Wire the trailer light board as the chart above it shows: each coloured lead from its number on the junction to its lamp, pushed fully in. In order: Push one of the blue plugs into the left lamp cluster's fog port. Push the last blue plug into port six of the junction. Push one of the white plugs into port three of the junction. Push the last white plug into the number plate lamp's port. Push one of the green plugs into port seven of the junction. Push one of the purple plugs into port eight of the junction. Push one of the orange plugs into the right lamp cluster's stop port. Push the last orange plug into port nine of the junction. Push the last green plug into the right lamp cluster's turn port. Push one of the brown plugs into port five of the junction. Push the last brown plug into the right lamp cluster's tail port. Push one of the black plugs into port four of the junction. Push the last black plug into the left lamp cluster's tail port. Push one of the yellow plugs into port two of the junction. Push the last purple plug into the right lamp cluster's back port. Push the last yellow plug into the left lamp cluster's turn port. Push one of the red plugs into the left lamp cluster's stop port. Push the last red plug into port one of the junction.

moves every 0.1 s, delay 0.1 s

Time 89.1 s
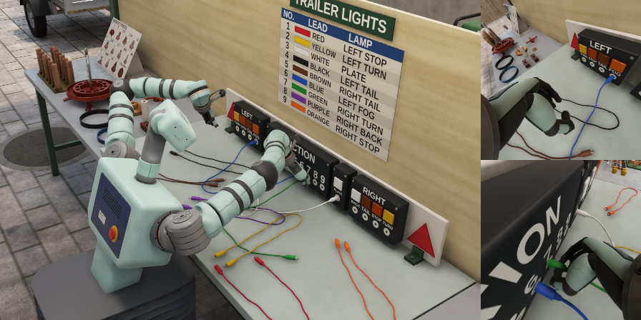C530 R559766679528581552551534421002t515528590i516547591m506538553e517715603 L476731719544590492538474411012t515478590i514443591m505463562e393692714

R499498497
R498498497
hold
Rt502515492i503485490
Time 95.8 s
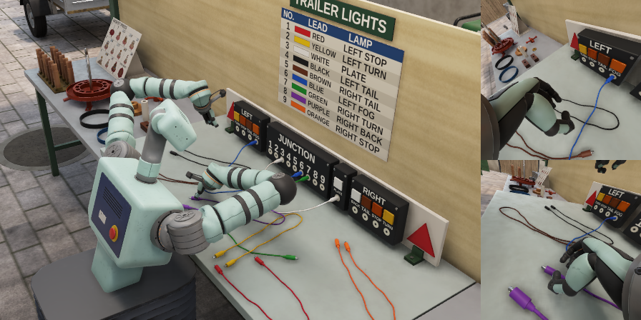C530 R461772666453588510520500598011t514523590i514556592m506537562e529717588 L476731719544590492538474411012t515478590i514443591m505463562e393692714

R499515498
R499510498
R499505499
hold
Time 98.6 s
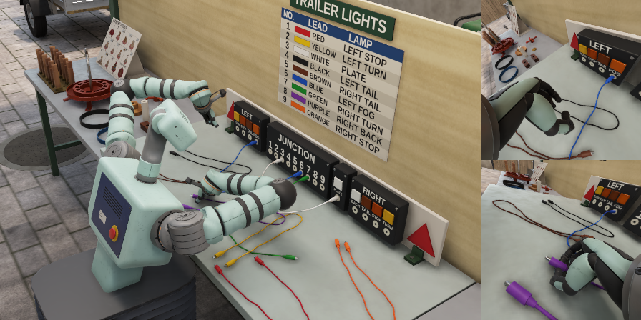C530 R462777665453588512526501596001t514529589i516547590m506537554e529722589 L476731719544590492538474411012t515478590i514443591m505463562e393692714

R520470495498517501500t502506497i501494497m500501498
R523472496498518502500t502508496i502492496
R525474497498518502500t502511495i502490495
R526477497498519501500t501509496i501492495
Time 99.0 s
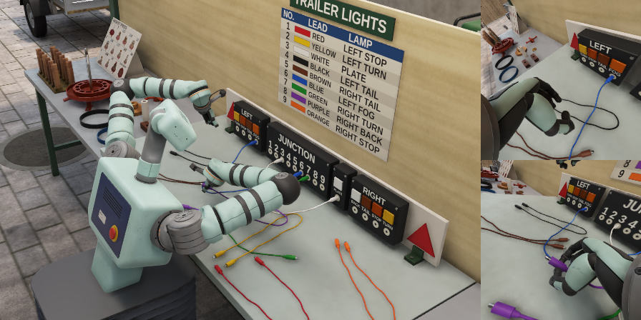C530 R470766664455587520547504588003t515528589i516548591m506538552e531713583 L476731719544590492538474411012t515478590i514443591m505463562e393692714

R526478497498519501500t501507498i500493497
R525480497498518502500t501509496i501492495
R526483497498519502500t501508497i501493496
R526486497498519502500t501507497i501494497
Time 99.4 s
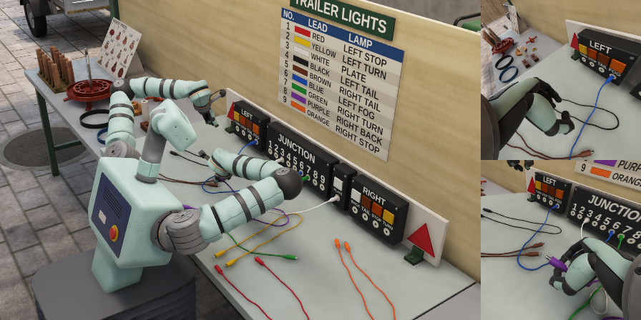C530 R484756664460586531573509568003t515528590i515548591m506538552e531706578 L476731719544590492538474411012t515478590i514443591m505463562e393692714

R526490497498519502500t501508496i501493496
R526494497499518502500t501507497i501494497
R526496497499518502500
R526498497499519502500
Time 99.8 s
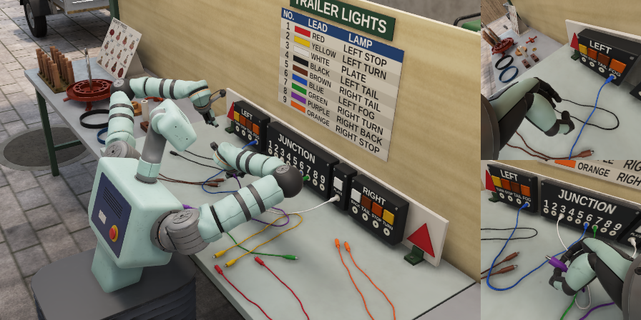C530 R496753663467586540588513545003t516528590i515548591m506538552e531702575 L476731719544590492538474411012t515478590i514443591m505463562e393692714

R526498497499519502500
R525498497500519502500
R525498497500519502500
R526499497500519502500
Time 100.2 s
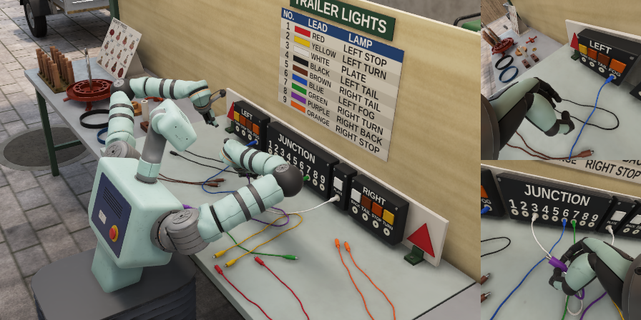C530 R508753662476585547597518517003t516528590i515548591m506538552e531700573 L476731719544590492538474411012t515478590i514443591m505463562e393692714

R526499497500518502500
R525499497500518502500
R525500498501519502500
R525501498501519502500
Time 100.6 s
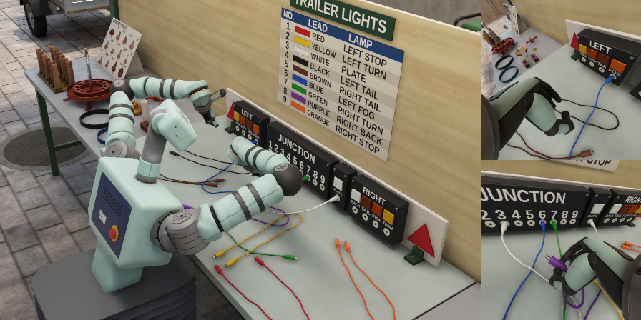C530 R520753662487584552597521489003t516528590i515548591m506538552e531700574 L476731719544590492538474411012t515478590i514443591m505463562e393692714

R525502497501519503500t501508497i502492496
R526503497501519502500t501510496i502491495m500500501
R526504497501518502500t501512494i502489493
R525505498502518502500t502514493i502487492
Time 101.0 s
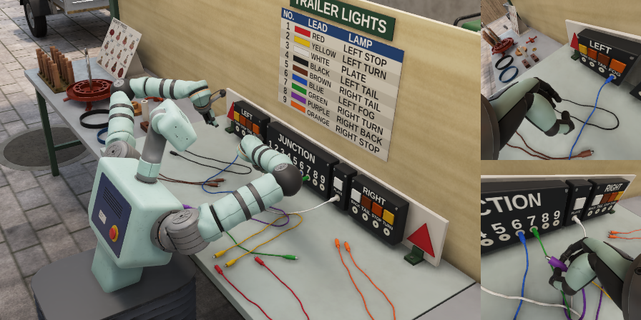C530 R531754661498583555590525465003t516528590i516548591m506538552e531701575 L476731719544590492538474411012t515478590i514443591m505463562e393692714

R525506498502519502500t502515492i502486491
R525507498502519502500t502516491i502485489
R525509500502519501500i504485490
R525511502502518501500t502517491i504484490
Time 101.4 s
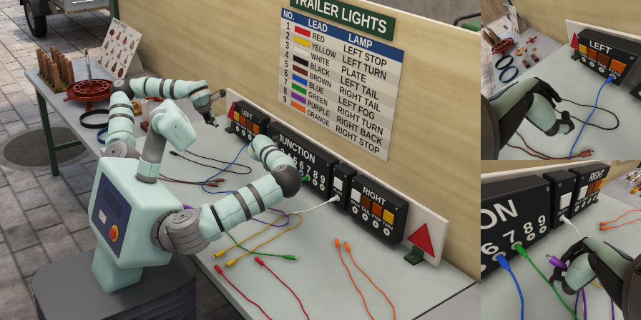C530 R544758661513582556573530439001t516529589i516548590m506538553e531704578 L476731719544590492538474411012t515478590i514443591m505463562e393692714

R522513505502516501500
R519514507502514501500
R516513509501511500500
R514510508501508500500
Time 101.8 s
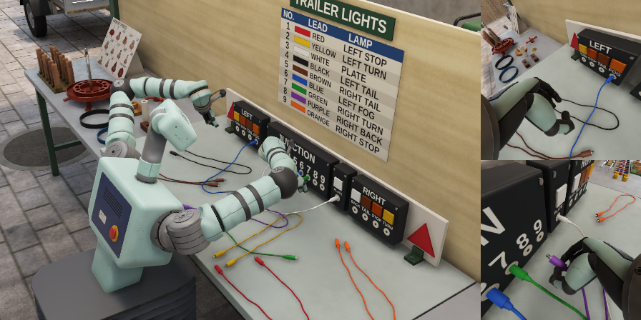C530 R554765664524581553556533424001t516529589i515548591m506538553e529709585 L476731719544590492538474411012t515478590i514443591m505463562e393692714

R512505507501505500500
R509501505501502500500
R506499503
R504498502t501515493
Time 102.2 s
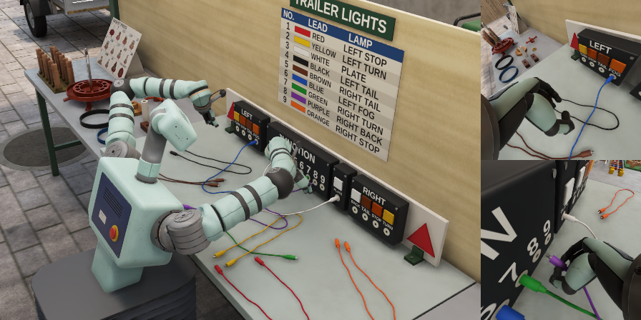C530 R559767667527581552551534421001t516530589i515548591m506538553e527713590 L476731719544590492538474411012t515478590i514443591m505463562e393692714

Rt500510496i502488494m500500499
Rt500506498i502492496
hold
Ri500491495
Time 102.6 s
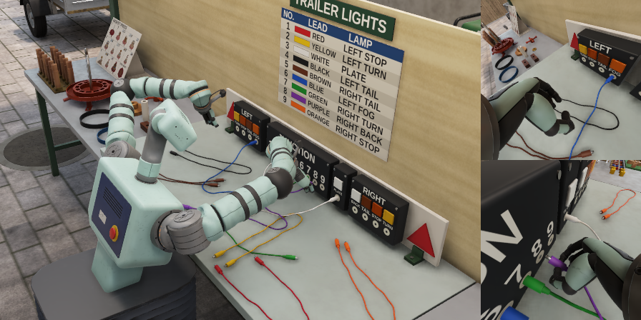C530 R560767668527581552551534421002t516529590i517548592m506538552e526714591 L476731719544590492538474411012t515478590i514443591m505463562e393692714

Rt501508497
hold
hold
R500499499
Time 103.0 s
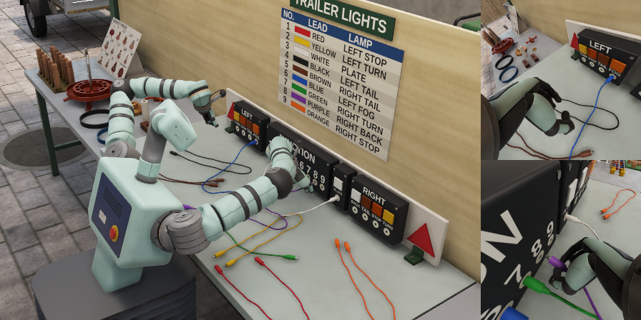C530 R560767668527581552551534421002t516528590i515548592m506538552e526714591 L476731719544590492538474411012t515478590i514443591m505463562e393692714

R500500499
R501502500
R502502501
R503501502
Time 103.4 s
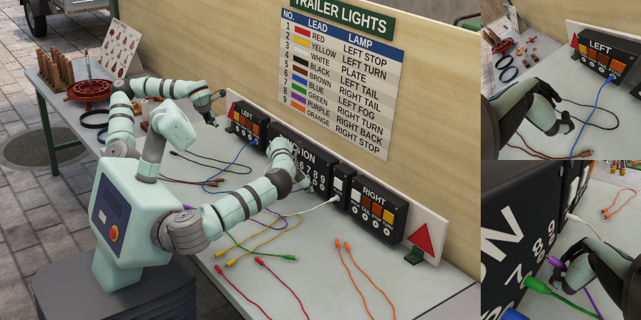C530 R561768668527581552551534421002t516528590i515548592m506538552e526714592 L476731719544590492538474411012t515478590i514443591m505463562e393692714

R503500502
R503499502
R503497501
R503496500t501509496m500500501
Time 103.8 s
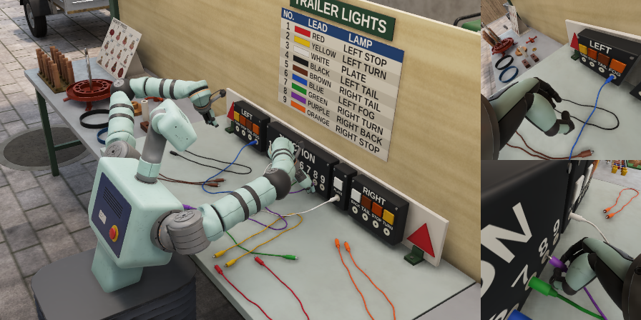C530 R562769670527581552551534421002t515528590i515548592m506538552e525716593 L476731719544590492538474411012t515478590i514443591m505463562e393692714

R502495500t502511495i503489493
Rt503513494i503488492
R500496499t503514493i503486491
Rt503516492i503485490
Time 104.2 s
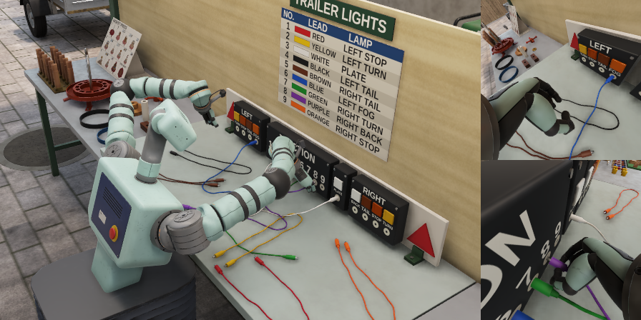C530 R563768670527581552551534421002t515529590i515548591m506538553e525715594 L476731719544590492538474411012t515478590i514443591m505463562e393692714

Rt503517490i504483488
hold
hold
Ri504484489
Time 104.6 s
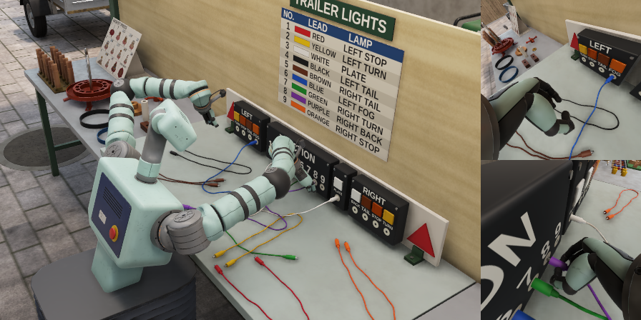C530 R563768670527581552551534421001t515529589i515548591m506538553e525715594 L476731719544590492538474411012t515478590i514443591m505463562e393692714

hold
hold
R501498498
hold
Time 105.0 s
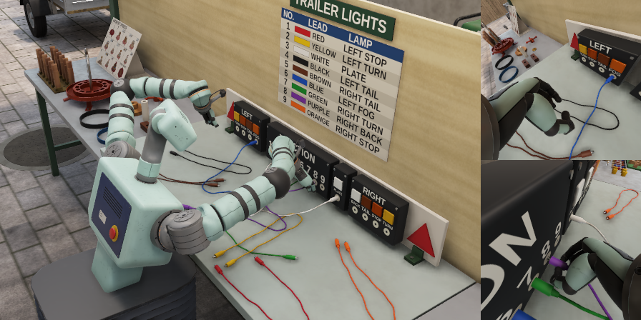C530 R563768670527581552551534421000t515530589i515548591m506538553e525715594 L476731719544590492538474411012t515478590i514443591m505463562e393692714

hold
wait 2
R501496499
hold
R503496500
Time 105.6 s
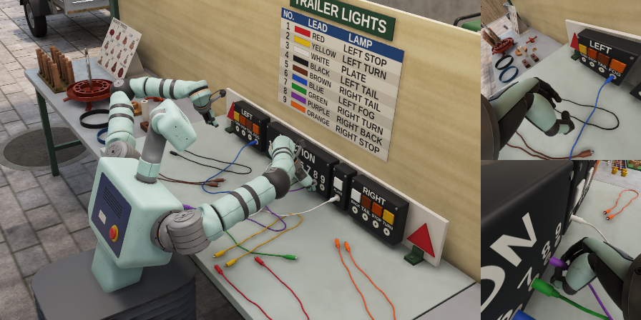C530 R563768670527581552551534421000t515530589i515548591m506538553e525715594 L476731719544590492538474411012t515478590i514443591m505463562e393692714

R504496501
R505496501
R506497502t504515492i504483488
R505498502
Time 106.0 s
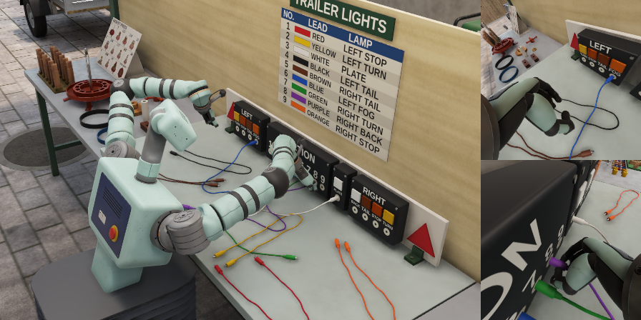C530 R564767671527581552551534421001t515530589i515548591m506538553e524716595 L476731719544590492538474411012t515478590i514443591m505463562e393692714

hold
hold
R503498499
R501498498
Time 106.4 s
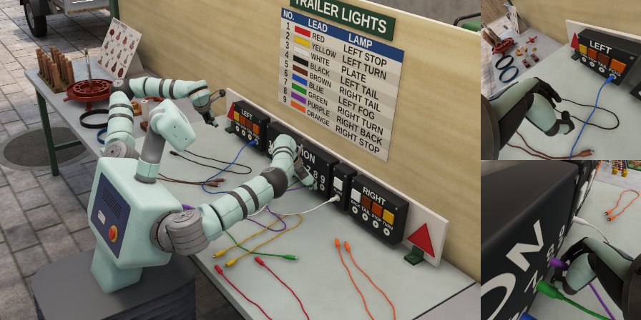C530 R564767671527581552551534421001t515530589i515548591m506538553e524716596 L476731719544590492538474411012t515478590i514443591m505463562e393692714

R500498498
R499497498
hold
R500497498
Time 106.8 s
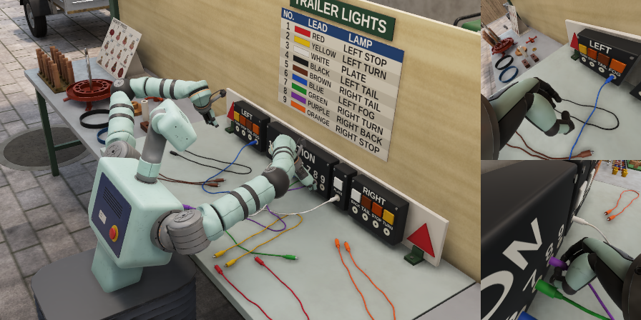C530 R564767671527581552551534421001t516530589i515548591m506538553e524715595 L476731719544590492538474411012t515478590i514443591m505463562e393692714

hold
hold
R499498498
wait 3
R499498498
hold
